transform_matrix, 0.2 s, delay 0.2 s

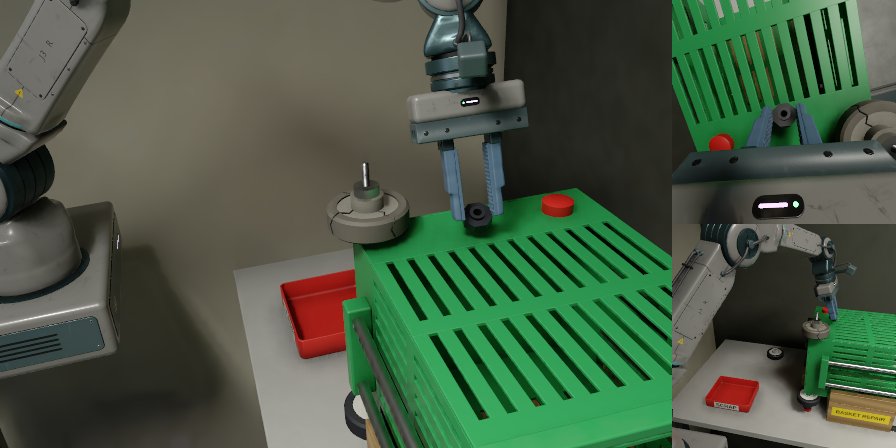R 590 -374 378, -1 -32 -95, -98 20 -6, 29. Base. Camera 307 -927 691, 20 86 -47, 96 -27 -7
matrix: -0.212 -0.977 -0.007 0.590 -0.925 0.203 -0.321 -0.374 0.315 -0.061 -0.947 0.378; gripper: 0.029
base: 0.000 0.000 0.000

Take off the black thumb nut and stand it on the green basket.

matrix: -0.289 -0.955 0.071 0.589 -0.957 0.287 -0.033 -0.370 0.011 -0.078 -0.997 0.378; gripper: 0.000
